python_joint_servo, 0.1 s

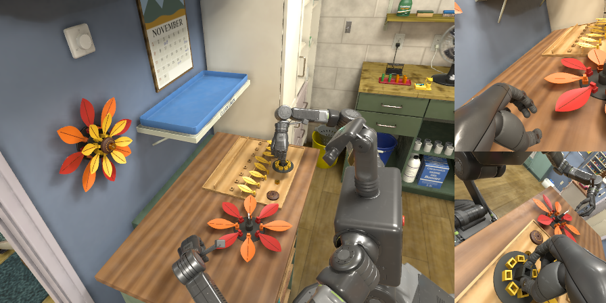R joints 115 75 -91 99 130 -90 -74, 422 -328 87, 0 0 -100, -20 98 0, 6, tips 15 31 124, 19 61 125, 6 44 64, -10 41 57, -22 41 51. L joints 66 63 -39 100 102 -65 -6, 533 248 63, -8 -37 -93, -78 60 -17, 26, tips 15 -26 124, 24 -68 126, 6 -67 125, -10 -40 66, -21 -39 60. Torso joints 146. Base. Camera 145 752 920, 38 -73 -57, -90 -42 -6
right.servo_j([2.002, 1.305, -1.594, 1.733, 2.275, -1.563, -1.289])
right.gripper.move(0.006)
right.move_thumb(0.015, 0.031, 0.124)
right.move_index(0.019, 0.061, 0.125)
right.move_middle(0.006, 0.044, 0.064)
right.move_ring(-0.010, 0.041, 0.057)
right.move_little(-0.022, 0.041, 0.051)
left.servo_j([1.154, 1.095, -0.683, 1.741, 1.786, -1.142, -0.111])
left.gripper.move(0.026)
left.move_thumb(0.015, -0.026, 0.124)
left.move_index(0.024, -0.068, 0.126)
left.move_middle(0.006, -0.067, 0.125)
left.move_ring(-0.010, -0.040, 0.066)
left.move_little(-0.021, -0.039, 0.060)
torso.move(0.146)
base.move(0.000, 0.000, 0.000)

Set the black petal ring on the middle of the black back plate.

right.servo_j([2.081, 1.248, -1.618, 1.825, 2.280, -1.449, -1.067])
right.gripper.move(0.000)
right.move_thumb(0.019, 0.052, 0.117)
right.move_index(0.020, 0.039, 0.116)
right.move_middle(0.006, 0.045, 0.063)
right.move_ring(-0.010, 0.042, 0.056)
right.move_little(-0.021, 0.041, 0.051)
left.servo_j([1.155, 1.096, -0.683, 1.742, 1.786, -1.143, -0.110])
left.move_middle(0.006, -0.068, 0.125)
left.move_ring(-0.010, -0.040, 0.067)
